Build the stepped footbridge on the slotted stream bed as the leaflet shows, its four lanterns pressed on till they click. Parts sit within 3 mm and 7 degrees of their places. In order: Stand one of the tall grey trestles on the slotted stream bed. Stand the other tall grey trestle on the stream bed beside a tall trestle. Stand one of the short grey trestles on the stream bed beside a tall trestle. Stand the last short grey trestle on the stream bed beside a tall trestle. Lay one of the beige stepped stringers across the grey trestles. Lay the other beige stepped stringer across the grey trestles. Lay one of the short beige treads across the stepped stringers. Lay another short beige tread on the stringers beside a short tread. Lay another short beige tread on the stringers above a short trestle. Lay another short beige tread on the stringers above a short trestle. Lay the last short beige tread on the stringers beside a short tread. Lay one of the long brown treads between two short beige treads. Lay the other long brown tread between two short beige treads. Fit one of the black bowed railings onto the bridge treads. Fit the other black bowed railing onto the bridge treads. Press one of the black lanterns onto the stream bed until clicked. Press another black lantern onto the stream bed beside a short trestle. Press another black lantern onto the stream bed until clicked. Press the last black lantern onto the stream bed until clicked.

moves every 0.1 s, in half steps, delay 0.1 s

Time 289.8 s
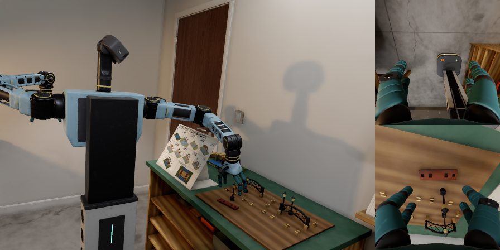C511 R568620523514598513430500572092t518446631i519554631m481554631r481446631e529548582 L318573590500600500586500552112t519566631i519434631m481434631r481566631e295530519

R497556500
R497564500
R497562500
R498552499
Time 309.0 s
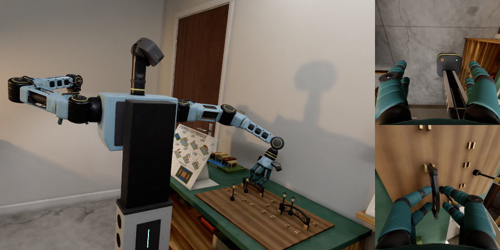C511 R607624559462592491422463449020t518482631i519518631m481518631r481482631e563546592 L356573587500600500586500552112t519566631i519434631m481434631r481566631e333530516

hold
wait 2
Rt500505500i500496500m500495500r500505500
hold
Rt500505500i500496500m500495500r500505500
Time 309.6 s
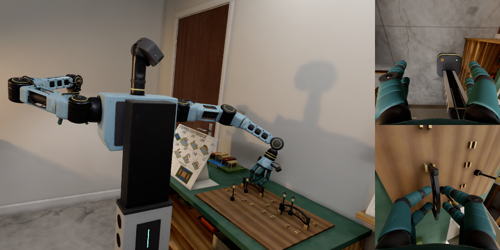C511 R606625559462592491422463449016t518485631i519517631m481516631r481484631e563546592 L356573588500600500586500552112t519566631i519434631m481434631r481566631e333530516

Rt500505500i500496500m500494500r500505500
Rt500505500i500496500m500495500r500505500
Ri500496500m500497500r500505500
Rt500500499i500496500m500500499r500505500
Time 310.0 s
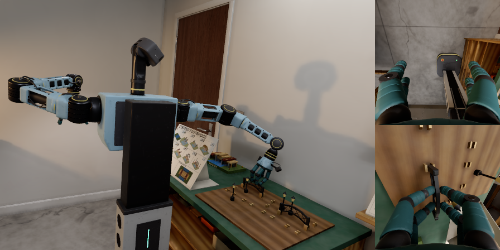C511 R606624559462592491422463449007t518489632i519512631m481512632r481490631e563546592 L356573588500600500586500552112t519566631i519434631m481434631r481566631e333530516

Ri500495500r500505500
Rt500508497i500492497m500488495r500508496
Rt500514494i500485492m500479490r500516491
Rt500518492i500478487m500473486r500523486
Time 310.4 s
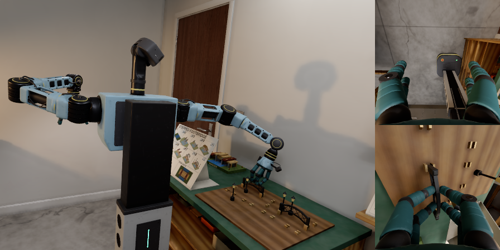C511 R606625559462592491422463449003t518490631i519510631m481512631r481492631e563546592 L356573588500600500586500552112t519566631i519434631m481434631r481566631e333530516

R498498496r500522487
hold
hold
R500488497
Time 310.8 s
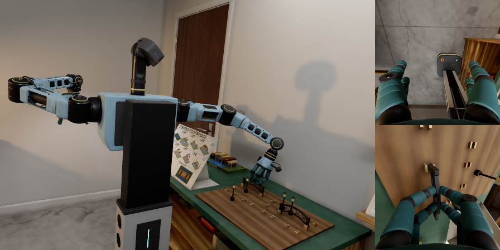C511 R606624559462592491422463449001t518492630i519509630m481511631r481493630e562546592 L356573588500600500586500552112t519566631i519434631m481434631r481566631e333530515

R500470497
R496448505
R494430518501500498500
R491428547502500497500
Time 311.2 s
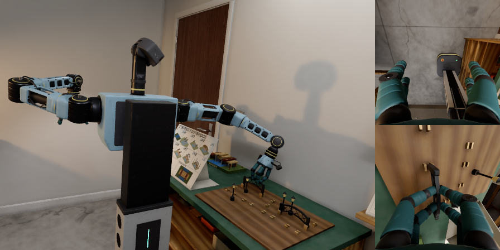C511 R606620559462592491422463449001t518492630i519509630m481510631r481493630e561545595 L356573587500600500586500552112t519566631i519434631m481434631r481566631e333530516

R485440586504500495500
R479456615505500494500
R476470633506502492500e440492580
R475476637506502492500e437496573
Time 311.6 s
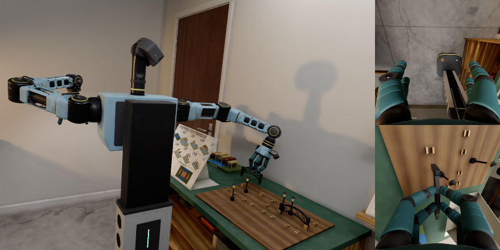C511 R604610576466594493421467449000t518498628i519503628m481503628r481498628e553542607 L356573588500600500586500552112t519566631i519434631m481434631r481566631e333530516

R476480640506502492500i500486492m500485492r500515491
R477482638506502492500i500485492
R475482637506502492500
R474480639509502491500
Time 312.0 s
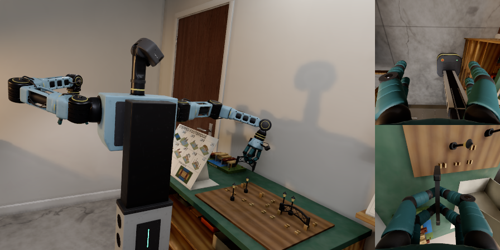C511 R601607596470595495419472449000t517498628i519503628m481503628r481498628e543541617 L356573588500600500586500552112t519566631i519434631m481434631r481566631e333530515

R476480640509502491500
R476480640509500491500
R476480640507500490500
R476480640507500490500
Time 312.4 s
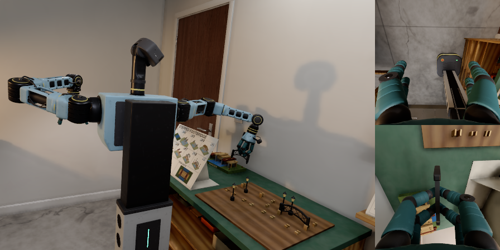C511 R597604619475597499417478448000t517498628i519503628m481503628r481498628e534539623 L356573588500600500586500552112t519566631i519434631m481434631r481566631e333530515

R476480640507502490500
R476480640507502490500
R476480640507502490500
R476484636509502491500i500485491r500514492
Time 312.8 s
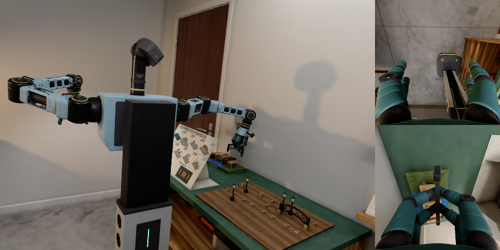C511 R593601643480598502416484448000t517498628i519503628m481503628r481498628e530538625 L356573588500600500586500552112t519566631i519434631m481434631r481566631e333530515

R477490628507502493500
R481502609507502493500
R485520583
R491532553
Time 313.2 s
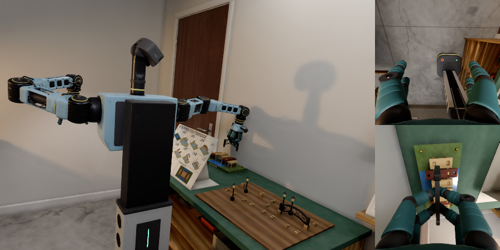C511 R590600663484599505415489449000t517498628i519503628m481503628r481498628e531539625 L356573588500600500586500552112t519566631i519434631m481434631r481566631e333530515

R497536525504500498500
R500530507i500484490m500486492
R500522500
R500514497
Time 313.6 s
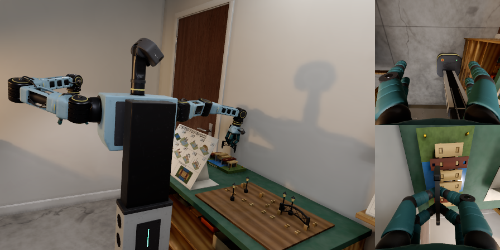C511 R589606669486599506415491448000t517498628i519503628m481503628r481498628e533542624 L356573588500600500586500552112t519566631i519434631m481434631r481566631e333530515

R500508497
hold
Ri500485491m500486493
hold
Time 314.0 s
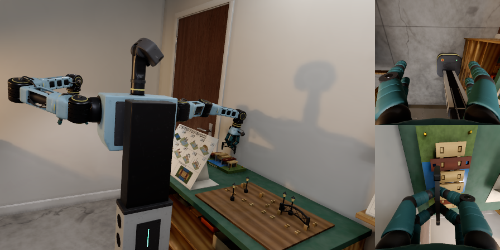C511 R589608669486599507415491448000t517498628i519503628m481503628r481498628e533543624 L356573588500600500586500552112t519566631i519434631m481434631r481566631e333530515

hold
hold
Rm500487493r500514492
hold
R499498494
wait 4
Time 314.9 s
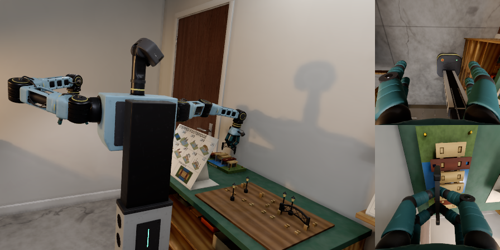C511 R589608668486599507415491448000t517498628i519503628m481503629r481498628e533543624 L356573588500600500586500552112t519566631i519434631m481434631r481566631e333530515

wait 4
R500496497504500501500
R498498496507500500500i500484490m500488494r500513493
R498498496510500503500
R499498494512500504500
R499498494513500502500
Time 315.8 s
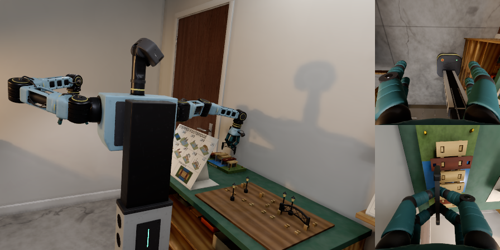C511 R589608668485598511415493448000t517498628i519503628m481503629r481498628e532542625 L356573588500600500586500552112t519566631i519434631m481434631r481566631e333530515

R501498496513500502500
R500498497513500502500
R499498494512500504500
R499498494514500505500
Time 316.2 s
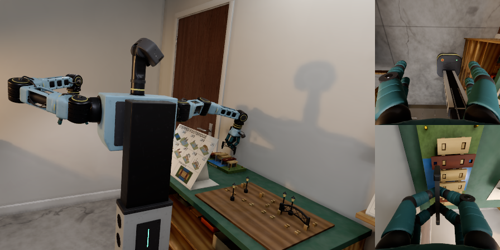C511 R589608668483597518415495447000t517498628i519503628m481503629r481498628e531540625 L356573588500600500586500552112t519566631i519434631m481434631r481566631e333530515

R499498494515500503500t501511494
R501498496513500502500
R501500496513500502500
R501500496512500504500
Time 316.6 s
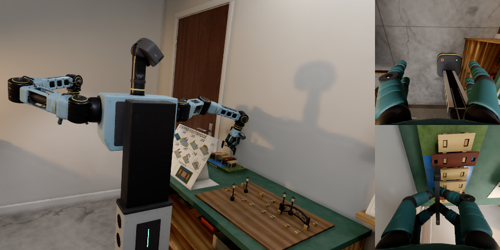C511 R589608668481595526415498447000t517498628i519503628m481503629r481498628e530539625 L356573588500600500586500552112t519566631i519434631m481434631r481566631e333530515

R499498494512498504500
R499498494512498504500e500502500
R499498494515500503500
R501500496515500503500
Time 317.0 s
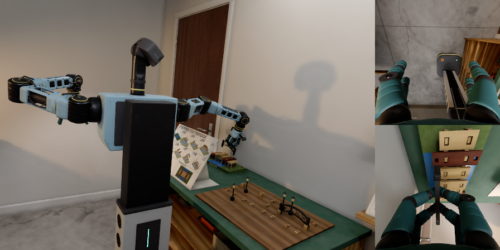C511 R589608668479592532416500446000t517498628i519503628m481503629r481498628e531539625 L356573588500600500586500552112t519566631i519434631m481434631r481566631e333530515

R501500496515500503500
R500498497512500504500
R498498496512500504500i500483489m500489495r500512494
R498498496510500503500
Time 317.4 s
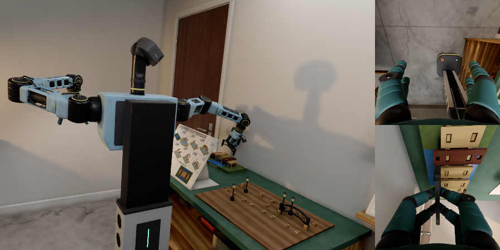C511 R589608668477589540415502447000t517498628i519503628m481503629r481498629e531538625 L356573588500600500586500552112t519566631i519434631m481434631r481566631e333530515

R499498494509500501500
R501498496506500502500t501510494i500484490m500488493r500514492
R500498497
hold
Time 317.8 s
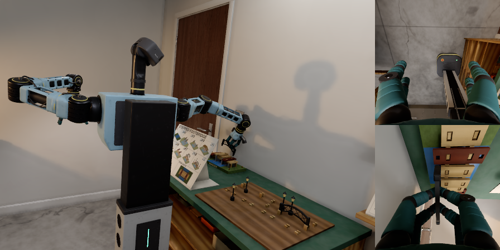C511 R589608668476587542415503447000t517498628i519503628m481503629r481498629e532538624 L356573588500600500586500552112t519566631i519434631m481434631r481566631e333530515

hold
R500500497
R500504497
R500508497
R500512497
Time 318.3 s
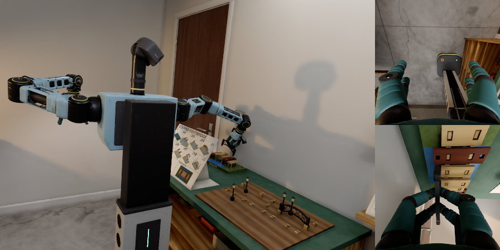C511 R589609668476587542415503447000t517498628i519503628m481503629r481498629e532538624 L356573588500600500586500552112t519566631i519434631m481434631r481566631e333530515

R500512497
R501514496
R500514497m500488494r500513493
R500512497
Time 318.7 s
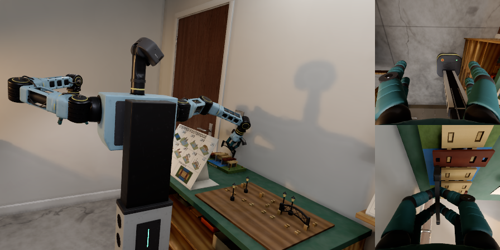C511 R589612668476587543415503447000t517498628i519503628m481503629r481498629e533539624 L356573588500600500586500552112t519566631i519434631m481434631r481566631e333530515

hold
R500498497
hold
hold
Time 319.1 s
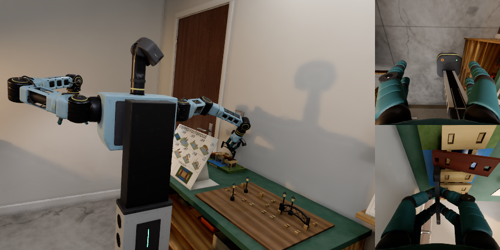C511 R589612668477587542415503447000t517497628i519503628m481503629r481498629e533539624 L356573588500600500586500552112t519566631i519434631m481434631r481566631e333530515

hold
hold
hold
R498490496
R498482496
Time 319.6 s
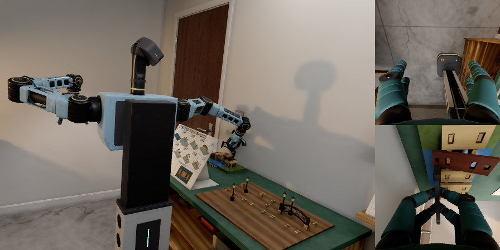C511 R589612668476587542415503447000t517498628i519503628m481503629r481498629e533539624 L356573588500600500586500552112t519566631i519434631m481434631r481566631e333530515

R500476497
R500478497
R500484497502500501500
hold
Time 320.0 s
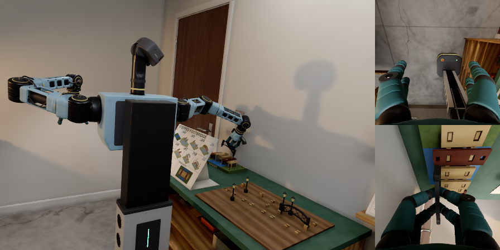C511 R589609668476587542415503447000t517498628i519503628m481503629r481498629e532538624 L356573588500600500586500552112t519566631i519434631m481434631r481566631e333530515

hold
hold
Rt501511494i500483489r500512493
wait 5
R498502499498500499500t501509496i500486492m500486492r500515491
R497504500498500496500
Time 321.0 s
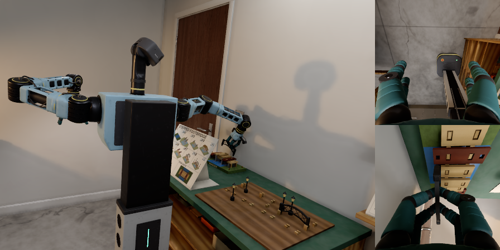C511 R589609668476587543415503447000t517497628i519503628m481503629r481498629e532538624 L356573588500600500586500552112t519566631i519434631m481434631r481566631e333530515

R497508500496500495500
R497508500t501511494i500483490m500488494r500512493
R497510500498500496500
R498510499
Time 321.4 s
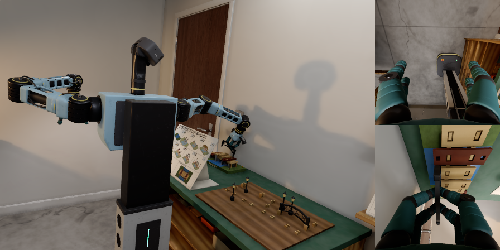C511 R589610668478588541415504447000t517498628i519503628m481503629r481498629e531538625 L356573588500600500586500552112t519566631i519434631m481434631r481566631e333530515

R497512498
R498514496
R500512497
R500510497t501509496i500485492m500486492r500514491
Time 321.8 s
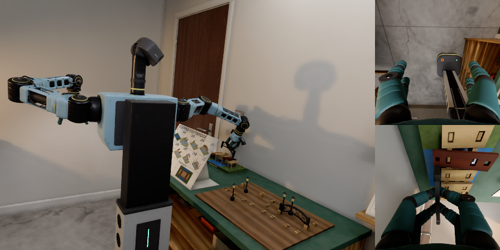C511 R589613669479589541416504447000t517498628i519503628m481503629r481498629e531539625 L356573588500600500586500552112t519566631i519434631m481434631r481566631e333530515

Rt502511494i500483490m500488494r500512493
R500498497
hold
Rm500487493
